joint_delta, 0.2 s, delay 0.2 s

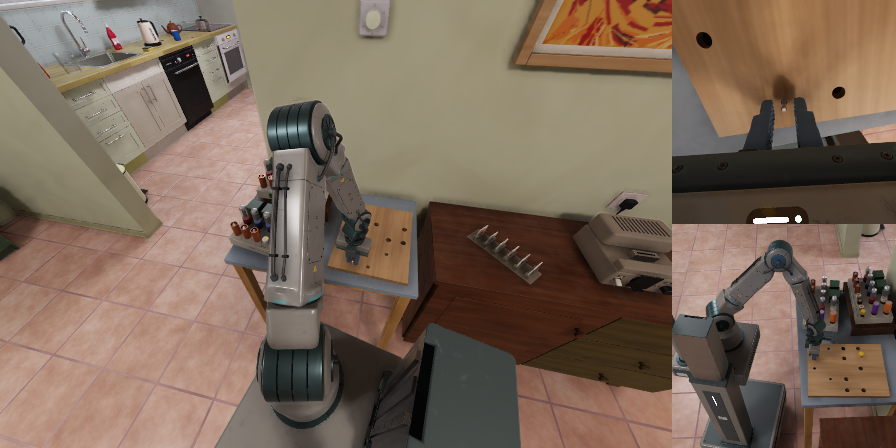R joints 66 41 -22 123 39 23 -33, 100 -410 40, 0 0 -100, -100 -5 0, 20. Torso joints 541. Base. Head -67 47. Camera -45 77 772, 27 -63 -73, -92 -40 0

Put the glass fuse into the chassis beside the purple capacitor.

R503503504500503496498500 B500500500 E500500
